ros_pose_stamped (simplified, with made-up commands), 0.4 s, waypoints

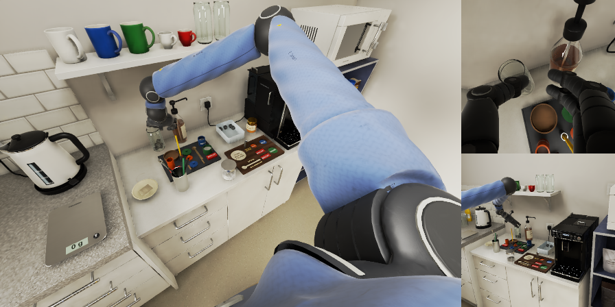R 979 -207 187, 68 -15 -71, -35 -92 -14, 31, tips 0 -27 176, 15 26 178, -15 26 178. Base. Head -34 44. Camera 126 -51 744, 59 -41 -69, -57 -82 0
pose: {position: {x: 0.9789, y: -0.2065, z: 0.1873}, orientation: {x: 0.905, y: -0.195, z: 0.379, w: 0.004}}
gripper: {position: 0.0307}
thumb: {thumb_x: 0.0000, thumb_y: -0.0273, thumb_z: 0.1764}
index: {index_x: 0.0152, index_y: 0.0259, index_z: 0.1780}
middle: {middle_x: -0.0152, middle_y: 0.0259, middle_z: 0.1780}
base: {forward: 0.0000, left: 0.0000, turn_left: 0.000}
head: {pan: -0.601, tilt: 0.760}

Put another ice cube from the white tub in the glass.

pose: {position: {x: 0.9223, y: -0.3221, z: 0.1380}, orientation: {x: 0.865, y: -0.363, z: 0.335, w: -0.086}}
gripper: {position: 0.0308}
thumb: {thumb_x: 0.0000, thumb_y: -0.0274, thumb_z: 0.1764}
index: {index_x: 0.0152, index_y: 0.0260, index_z: 0.1780}
middle: {middle_x: -0.0152, middle_y: 0.0260, middle_z: 0.1780}
base: {forward: 0.0002, left: 0.0000, turn_left: 0.000}
head: {pan: -0.600, tilt: 0.759}
